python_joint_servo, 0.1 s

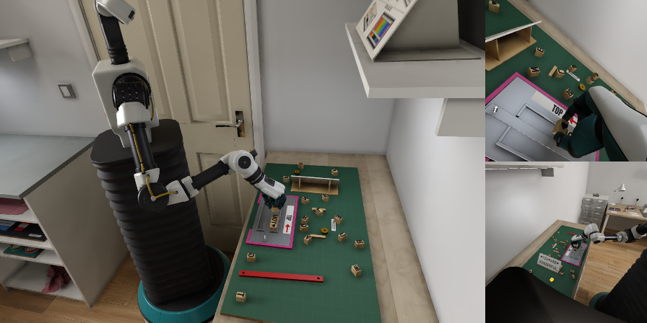R joints -6 30 112 7 -74 42, 411 -405 74, 0 0 -100, 87 -50 0, 10, tips 15 29 124, 15 63 125, 6 45 63, -10 43 56, -22 42 51. Torso joints 459. Base. Camera 118 -1195 789, 20 83 -52, 96 -28 -9
arm.servo_j([-0.109, 0.532, 1.954, 0.115, -1.297, 0.733])
arm.gripper.move(0.010)
arm.move_thumb(0.015, 0.029, 0.124)
arm.move_index(0.015, 0.063, 0.125)
arm.move_middle(0.006, 0.045, 0.063)
arm.move_ring(-0.010, 0.043, 0.056)
arm.move_little(-0.022, 0.042, 0.051)
torso.move(0.459)
base.move(0.000, 0.000, 0.000)

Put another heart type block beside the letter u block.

arm.servo_j([-0.113, 0.510, 1.909, 0.100, -1.247, 0.702])
arm.gripper.move(0.000)
arm.move_thumb(0.016, 0.039, 0.121)
arm.move_index(0.017, 0.053, 0.122)
arm.move_middle(0.006, 0.044, 0.063)
arm.move_ring(-0.010, 0.044, 0.055)
arm.move_little(-0.022, 0.041, 0.051)
